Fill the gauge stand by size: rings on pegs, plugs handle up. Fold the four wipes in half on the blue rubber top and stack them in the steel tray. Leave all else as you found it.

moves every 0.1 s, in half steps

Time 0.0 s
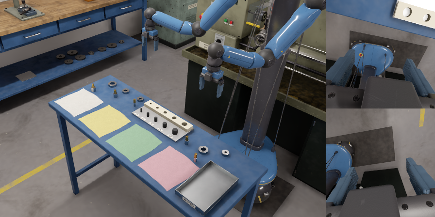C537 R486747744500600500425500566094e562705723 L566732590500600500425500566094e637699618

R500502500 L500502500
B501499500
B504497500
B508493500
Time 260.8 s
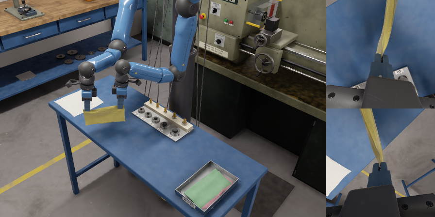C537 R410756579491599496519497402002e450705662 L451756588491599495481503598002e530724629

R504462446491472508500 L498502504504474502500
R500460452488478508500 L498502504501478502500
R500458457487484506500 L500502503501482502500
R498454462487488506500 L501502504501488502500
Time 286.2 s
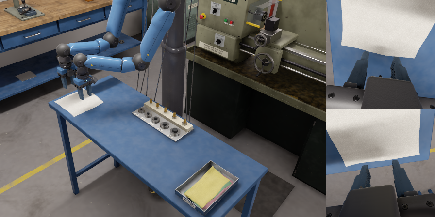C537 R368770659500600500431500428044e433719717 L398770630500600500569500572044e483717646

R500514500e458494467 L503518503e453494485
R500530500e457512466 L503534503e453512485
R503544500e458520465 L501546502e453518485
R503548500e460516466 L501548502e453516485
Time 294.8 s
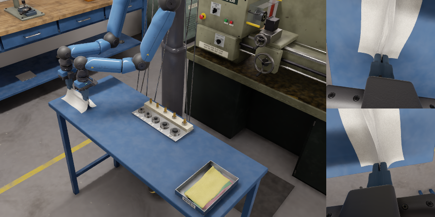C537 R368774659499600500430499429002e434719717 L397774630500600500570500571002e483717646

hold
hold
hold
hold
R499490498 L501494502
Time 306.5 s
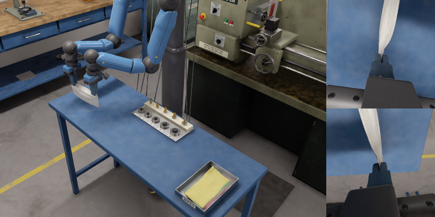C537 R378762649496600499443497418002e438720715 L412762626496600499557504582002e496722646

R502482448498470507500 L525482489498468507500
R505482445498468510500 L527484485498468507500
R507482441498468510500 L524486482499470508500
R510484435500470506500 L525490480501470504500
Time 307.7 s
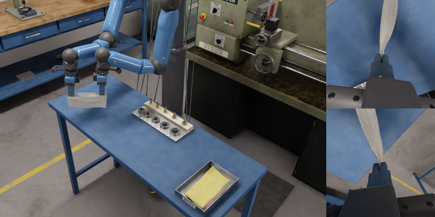C537 R383755611489599496512497401002e432706690 L424756616491599496489503599002e507724647

R507466438492474507500 L509502492501472502500
R507464444490478506500 L508502493501478502500
R503462452490482506500 L506502495501484502500
R500458463490488506500 L506502498501490502500
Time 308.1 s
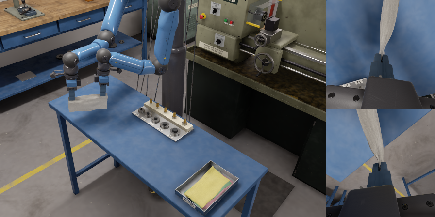C537 R386756603490599496527499404002e432701683 L425756614490599496473501596002e508724646

R496454469487492506500 L504502502500494500500
R495454473 L503502503500496500500
R492454475
hold
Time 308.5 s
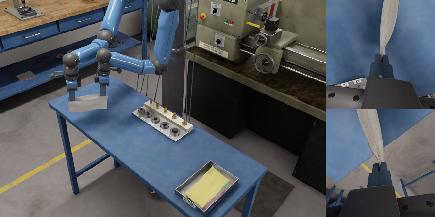C537 R386756602491600496529499404002e432700682 L425756614490599496471501596002e508724646

hold
hold
hold
R490450477
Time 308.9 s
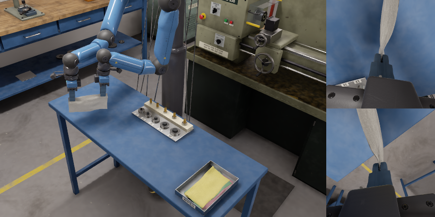C537 R386756602491600496529499404002e432700682 L425756614490599496471501596002e508724646

hold
hold
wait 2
B500502501
B499508505
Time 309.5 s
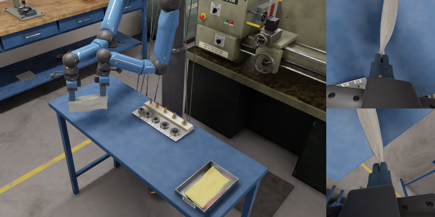C537 R387756602491600496529499404002e432699681 L426756614490599496471501596002e508724646

B498517509
R495452473487500509500 B496527514
B495535519
B494542523
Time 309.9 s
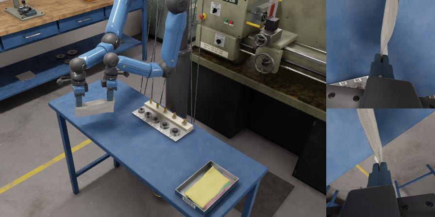C537 R401756587491599496534499406002e441699670 L439756601491599495466501594002e518724638

B494547525
B493550526
B492552528
B492552528
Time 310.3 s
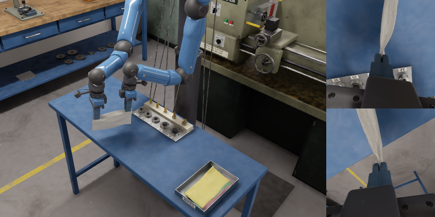C537 R428756561491599495542500409002e460699649 L465756578491599495458501591002e539724623

B493551528
B493549527
B493545525
B494539521
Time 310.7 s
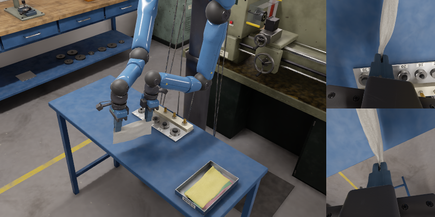C537 R455756539491599495549500413002e480699629 L491756560491599494451501587002e562724611

B496532517
B497525513
B498516509
B499507505
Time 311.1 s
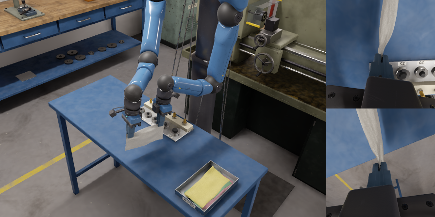C537 R468756530491599494552500415002e492699619 L503756552491599494448501585002e574724604

B501505503
B504513506
R496454477 B506526512
B508537518
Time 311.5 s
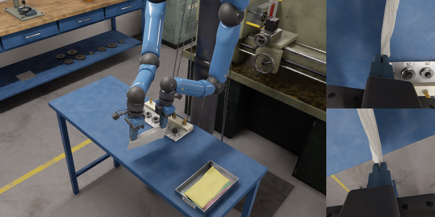C537 R474756524493599493554498416002e496700613 L508755546493599493446502584002e578724600

B510547523
B511554527
B512559529
B513561530
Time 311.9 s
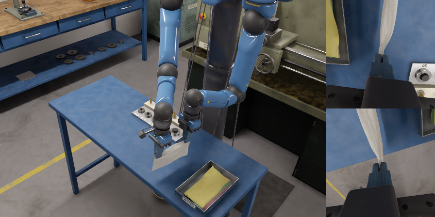C537 R504756495492599493562500421002e515699590 L536756521492599493439501579002e598724583

B513561530
B512559529
B512556528
B511550526
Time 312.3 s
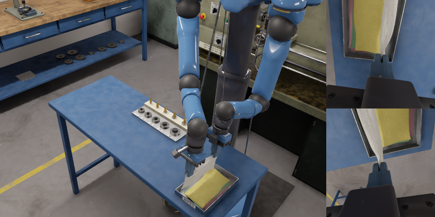C537 R536756471493599493568500427002e539699565 L565756499493599492432501573002e622724566

B509543522
L498500507 B507534517
B505523512
B503511506
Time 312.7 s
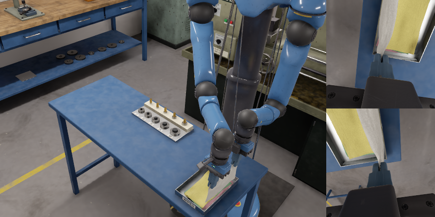C537 R554756458492599492572500430002e554699551 L582756488493599492428500570002e638724557

hold
hold
hold
hold
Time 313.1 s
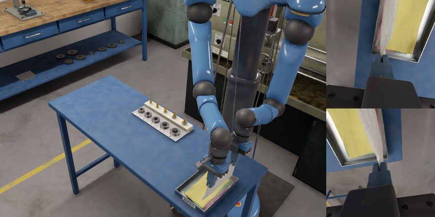C537 R552756460493599492572499430002e555699551 L580755489494599492428501570002e638724557

hold
hold
hold
hold
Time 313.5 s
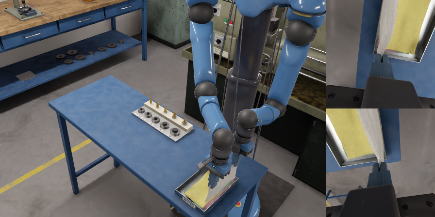C537 R554756459493599492572500430002e555699551 L582756488493599492428501570002e638724557

hold
L501498504
R504454478
hold
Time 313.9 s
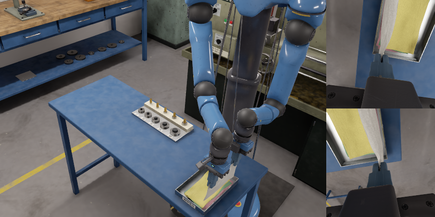C537 R553756459493599492572499430002e555700551 L582755489493599492428501570002e638724557

hold
hold
hold
hold
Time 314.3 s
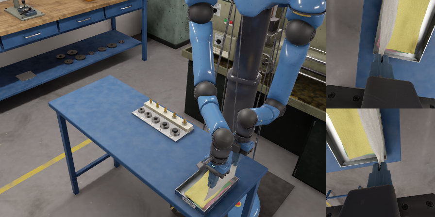C537 R553756459493599492572499430002e555700551 L582755488493599492428501570002e638724557

hold
hold
R503454476
hold
R503454476 L501504504
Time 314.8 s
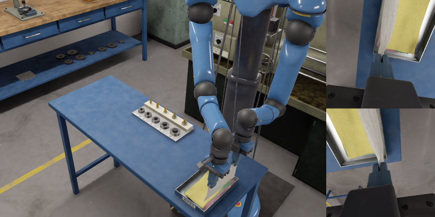C537 R553756459493599492572499430002e555700551 L582755488493599492428501570002e638724557

R505456475 L503508503502500499500
R506462471 L503514500
R507466465483500499500 L504522499
R507468462480500499500 L504528499502500499500
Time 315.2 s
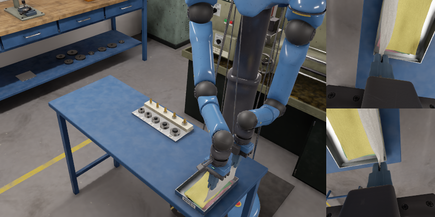C537 R554758458493599493572500430002e555698550 L582758488494600493428501570002e638724557

R507468462 L504530499
R502468469 L498528504502500499500
R492464478 L489524515
R484462485 L482518521502500499500
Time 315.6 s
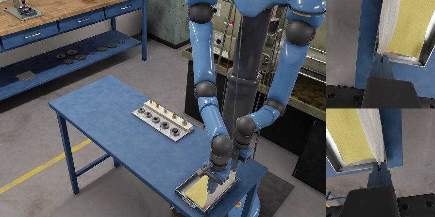C537 R553764459493600493572500430002e555699550 L582764488495600494428500570002e638724557

R483458486482500497500 L480516523
R483458486 L480516523502500499500
R483462486483498499500 L481518524
R483466486484498500500 L483516523502500499500
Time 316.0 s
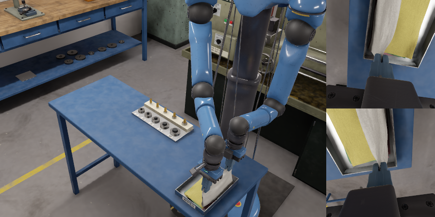C537 R548768463495600493572499431002e552703554 L577767493496600495428500570002e638724557

R484466488 L483518523
R484468490484500500500 L482518521502500499500
R482472492 L482518521
R484472490 L483516523502500499500
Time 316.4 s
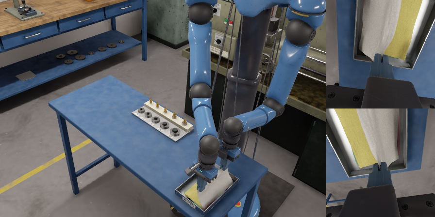C537 R544771467494600493572499431002e550706558 L573771497497600497428501570002e637724558

R486472491487500501500 L486516520
R487474488 L486518517502500499500
R488474486 L489518515
R490474485 L489516515502500499500
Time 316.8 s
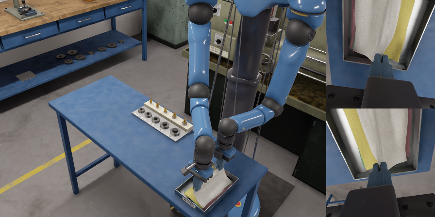C537 R541774471495600494572500430002e549708561 L569774500498600498428501570002e636724558

R491476484 L490516516
R490476485 L489516515502500499500
R490476485 L491518514
R491474484489500499500 L492516512502500499500
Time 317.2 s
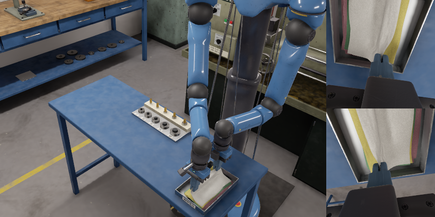C537 R539778473495600494572499430002e548710563 L567777502499600499428500570002e634724557

R493470480 L496512511
R496464474 L498506507
hold
R500458473
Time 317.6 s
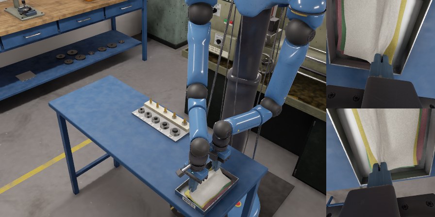C537 R538779474496600495572500430002e547710563 L566779503500600499428500570002e634724557

hold
hold
hold
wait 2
R501460470
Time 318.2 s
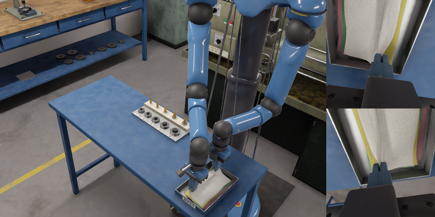C537 R538779474495600495572500430002e547710563 L566779503500600499428500570002e634724557

hold
hold
R500458473484500500530 L501504504502500499530
hold
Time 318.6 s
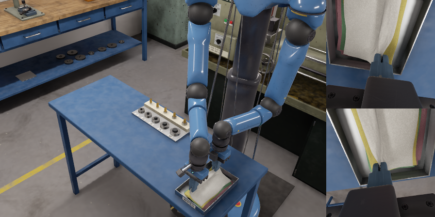C537 R538779474496600494572499430002e548710563 L566779503500600500428500570002e634724557

R498460473
R496462474 L498504507
R496462477 L495504510
R494462481 L494502511
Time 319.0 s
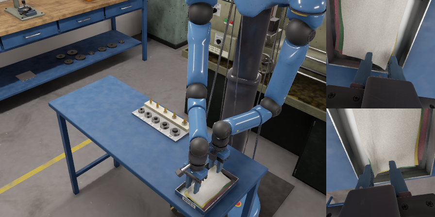C537 R537780474496600494572499430032e547710564 L566779504501600500428500570032e633724557

R490464485489500502500 L492502512
R488466486 L491502514
R489466488 L489502515
R488466489 L489502515
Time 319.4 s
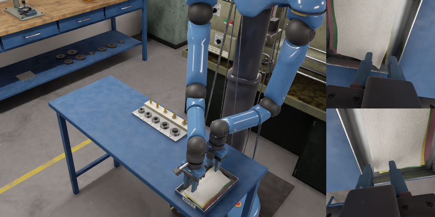C537 R535780477495600494572499430032e547712566 L563779506501600500428500570032e633724557

R488466489 L489502515
R491468489 L491502514
R492470488490500501500 L494502511
R495470486 L497502508
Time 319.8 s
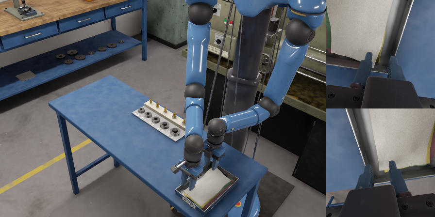C537 R533780479496600494572499430032e546713568 L561779508501600500428500570032e632724557

hold
hold
R500466482 L501496504
R498460483 L501488504
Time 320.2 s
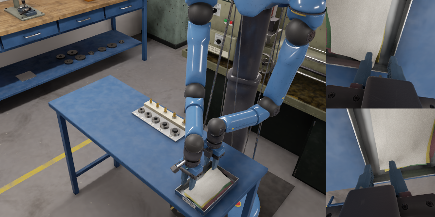C537 R533779479496600494572499430032e546713568 L561778508500600500428500570032e632724557

R500450484491498502500 L501478504
R501442486493500501528 L501468504498500501528
R502438487 L503462503497500503500
R504436489491500502500 L503460503497500503500
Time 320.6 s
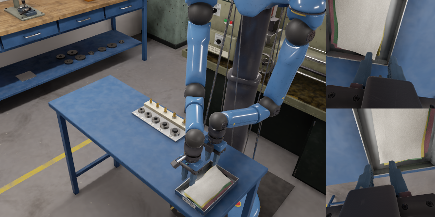C537 R533771479496600494572499430032e546713569 L561771508499600499428500570039e632724557

R505434490 L504456505495500504500
R506434492493500504500 L505452503492500507500
R508438493493500504500 L504454502492500507500
R506446495 L503462503494500505500
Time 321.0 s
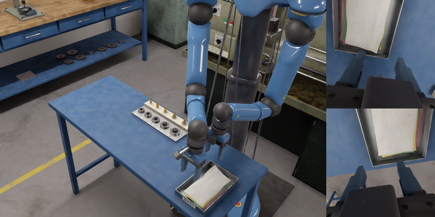C537 R534761479494600492572499430060e547713569 L562760508494600494428500570060e634724558

R505460496 L503474503494500502500
R502472496 L503486503
R502482496496500501500
L498500504
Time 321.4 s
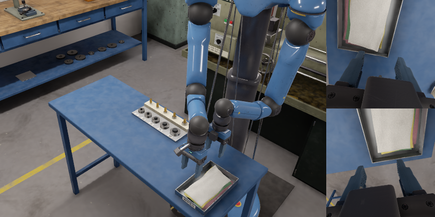C537 R534757478493599492572499430060e547713568 L562757507494599492428501570060e634724559

hold
L501502504
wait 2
R501492507496502501534 L507496505497502503534
R499490520494506500500 L514490507492506507500
